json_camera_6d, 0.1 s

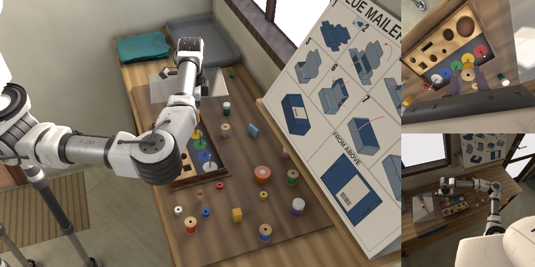R -19 -66 1133, 3 70 71, 4 -71 70, 29. Base. Camera 877, -3 -70 -71
{"arm": {"position": [-0.019, -0.066, 1.133], "rotation": [-0.999, -0.010, 0.053, 0.045, -0.714, 0.699], "gripper": 0.029}, "base": [0.000, 0.000, 0.000]}

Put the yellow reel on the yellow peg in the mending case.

{"arm": {"position": [-0.019, -0.060, 1.138], "rotation": [-0.999, -0.010, 0.054, 0.044, -0.714, 0.699], "gripper": 0.023}, "base": [0.000, 0.000, 0.000]}
